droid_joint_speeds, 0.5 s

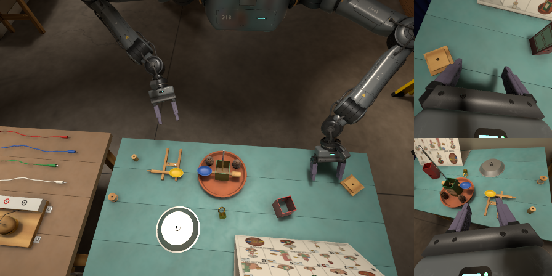R joints 62 89 -93 138 -6 -32 -97, 453 -275 200, 77 28 -57, 34 -94 0, 56. L joints 86 57 -121 99 -25 -35 -59, 591 360 66, 64 9 -76, 7 -100 -6, 90. Torso joints 439. Base. Camera 953 -59 995, -47 -7 -88, -9 100 -3

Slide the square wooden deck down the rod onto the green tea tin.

[0.00, 0.00, 0.00, 0.00, 0.00, 0.00, 0.00, 0.40, -0.13, 0.06, 0.02, -0.04, 0.08, -0.50, 0.42, 0.04, -0.001, 0.000, 0.000, 0.000]
